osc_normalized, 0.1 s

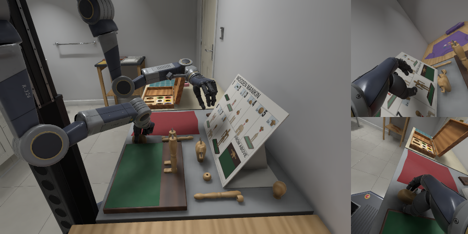R 217 139 19, -24 -1 -97, -5 100 0, 44, tips 15 17 125, 24 76 125, 6 76 125, -10 40 66, -22 39 60. L 511 178 187, 35 -46 -82, -49 65 -58, 43, tips 15 -18 124, 24 -75 126, 6 -76 125, -10 -40 66, -21 -39 60. Base. Camera 541 -524 491, -20 87 -46, 98 21 -3

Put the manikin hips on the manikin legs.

[0.000, 0.000, 0.000, 0.000, 0.000, 0.000, 0.26, 0.000, 0.020, 0.000, 0.000, -0.013, 0.000, 0.000, -0.015, 0.000, 0.000, 0.000, 0.000, 0.000, 0.000, 0.000, 0.000, 0.000, 0.000, 0.000, 0.000, 0.000, 0.11, 0.000, 0.000, 0.000, 0.000, 0.000, 0.000, 0.000, 0.000, 0.000, 0.000, 0.000, 0.000, 0.000, 0.000, 0.000, 0.000, 0.000, 0.000]
